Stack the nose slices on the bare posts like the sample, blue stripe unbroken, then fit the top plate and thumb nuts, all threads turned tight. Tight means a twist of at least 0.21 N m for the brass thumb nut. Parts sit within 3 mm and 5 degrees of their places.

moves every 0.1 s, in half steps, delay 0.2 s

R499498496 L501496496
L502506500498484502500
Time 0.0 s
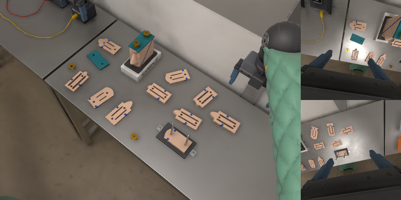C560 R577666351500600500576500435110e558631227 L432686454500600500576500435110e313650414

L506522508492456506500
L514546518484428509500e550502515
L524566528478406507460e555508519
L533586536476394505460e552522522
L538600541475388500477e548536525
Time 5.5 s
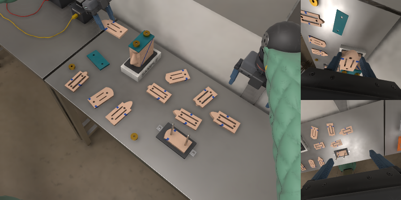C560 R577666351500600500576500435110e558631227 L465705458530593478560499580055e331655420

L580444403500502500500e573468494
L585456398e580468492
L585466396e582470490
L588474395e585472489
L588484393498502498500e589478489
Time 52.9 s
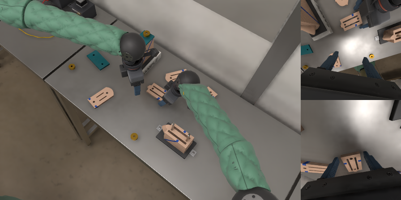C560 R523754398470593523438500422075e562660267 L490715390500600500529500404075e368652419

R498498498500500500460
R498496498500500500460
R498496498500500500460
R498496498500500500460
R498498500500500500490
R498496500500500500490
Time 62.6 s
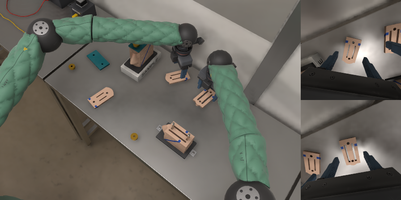C560 R567749399500600500567500425075e561668273 L539741427500600500529500404075e412673412

R496522501e497530524
R497510497e497526522
hold
R498496500
hold
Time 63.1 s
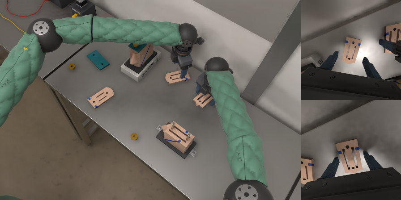C560 R567755399500600500567500425075e562670274 L539741427500600500529500404075e412673412

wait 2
R496496499500500500460
R496496499500500500460
R498496500500500500460
R498496498500500500460
R498496500500500500490
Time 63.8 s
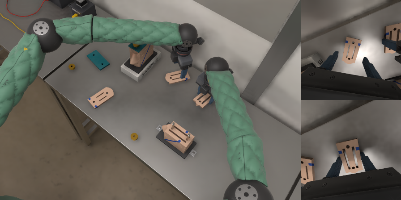C560 R567755399500600500567500425055e562670274 L539741427500600500529500404075e412673412

R498496500500500500490
R493482494500502500490
R489456485500504500500
R478428470500520498500
R465410449500548498500e499450467
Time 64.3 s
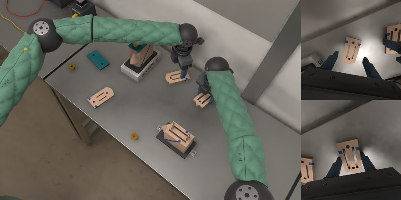C560 R567752398500600500566500425055e562668273 L539742427500600500529500404075e412673412

R452408432501568496500e497434450
R446412420501574496500e496434444
R440418414500576498500e495436439
R439424410500578498500e493440439
R437430408498578498500e489442440
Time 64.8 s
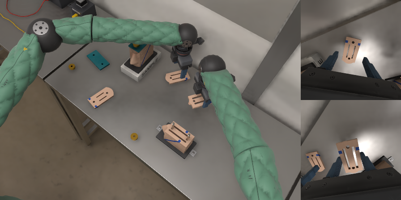C560 R555731380503600501517500401055e562649255 L538741427500600500529500404075e412673412

R436436403498580498500e485442441
R435442407498580498500e482444445
R437452408498578498500e481450448
R445470420498560500500e485466460
R457492439498534500500e500496473
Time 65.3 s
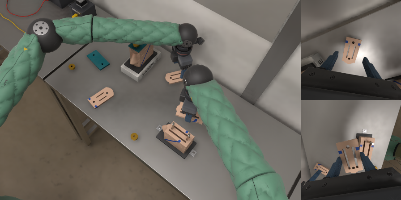C560 R539716356506600498449501414055e558632235 L538741427500600500529500404075e412673412

R474508463498514502500e516526491
R487512485e523538505
R497508497e519532515
Re511520517
hold
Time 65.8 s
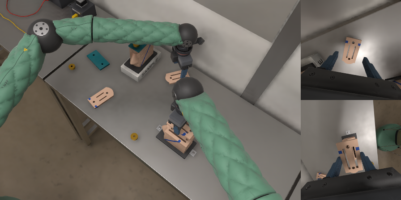C560 R534717348504600496436500423055e560634229 L539742427500600500529500404075e412674412

R494496499
hold
hold
hold
hold
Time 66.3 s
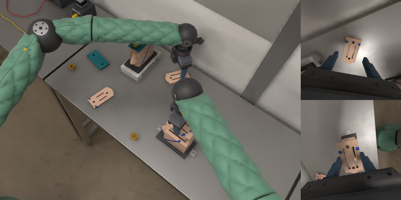C560 R534717348505600496436500423055e560634229 L538741427500600501529500404075e412674412

hold
R496508501
R496520501
R496524501
R498520502
R498518502
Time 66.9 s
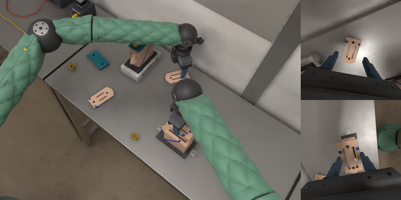C560 R534720348505600496436500423055e561636230 L538741427500600501529500404075e412674412

R496518499
R496516499
R496514499
R498508500
hold
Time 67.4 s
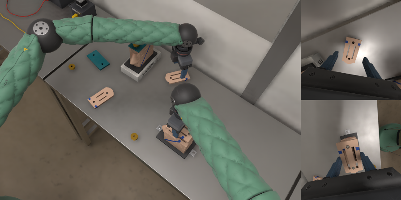C560 R534726348505600496436500423055e562638231 L539741427500600501529501404075e412674412

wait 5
R496496499
hold
hold
hold
R496518499505500505500e508520508 L496518499
R496538499508500508500e518534504 L496540499498500500500
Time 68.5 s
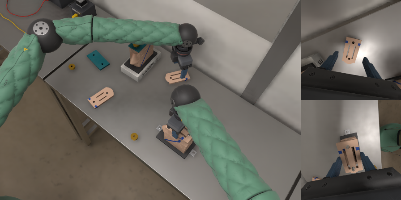C560 R533727348505600496436500423055e562638231 L539741427500600500529500404075e412674412

R498542500506500508500e517534508 L496554499
R498530500e511526515 L498550500
L496542499
R494502499500500500520 L496524499
R496498499 L496510499
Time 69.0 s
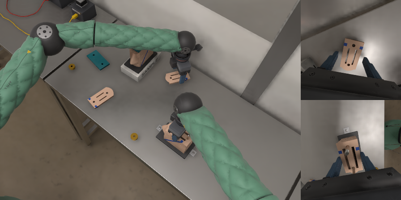C560 R534735348500600500436500423055e564643230 L538754427500600500529500404075e413680413

hold
hold
hold
hold
L498496500500500500460
L498496500500500500460
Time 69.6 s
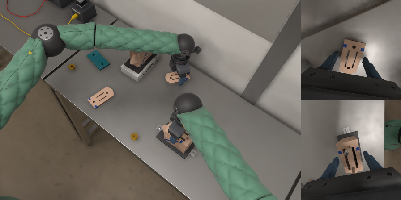C560 R534735348500600500436500423075e564643230 L538755426500600500529500404075e413681414

L498496500500500500460
L496496499500500500460
L496496499500500498490
L496496499500500498490
R496480499 L497482495500500500490
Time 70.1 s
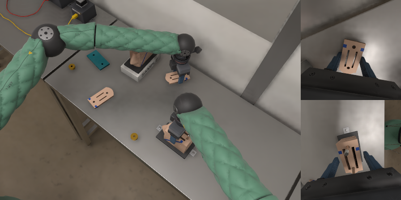C560 R534735348500600500436500423075e564643230 L538755426500600500529500404055e412681414

R495448495 L499458485500502500500e519488488
R489410483 L499428467500514500500e513472487
R483382467 L499408442500532500500e516466485
R473376449 L499404422500546500500e516470485
R466384433 L502410410500552500500e519472482
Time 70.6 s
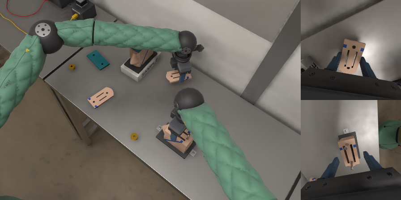C560 R532720345500600500436500423075e562638224 L539743420500600500518500402055e412673412

R458398414 L502418402500554500500e519474482
R452418403 L502426402500552500500e525476479
R448438394 L502430400500552502500e528478478
R446458387498500500500 L503432396500554502500e530482476
R451484399 L503440396498554500500e532486477
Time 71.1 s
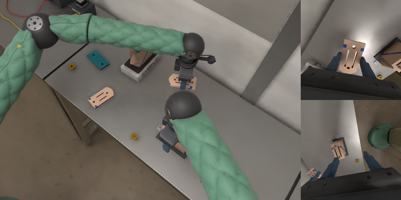C560 R522696322500600501436501423075e558632201 L540723395500600500471500404055e413663408

R461508421 L503450398498552500500e532490477
R472522451 L502466412500542500500e532496478
R486522478 L501490433500524500500e530506484
R495516497 L499508461e523512491
L496512483
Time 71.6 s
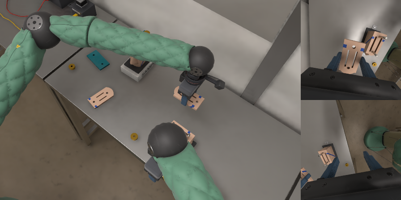C560 R514697304500600501436501423075e558637187 L541713371500600500437500423055e418659404

L495506495
L496500499
hold
hold
hold
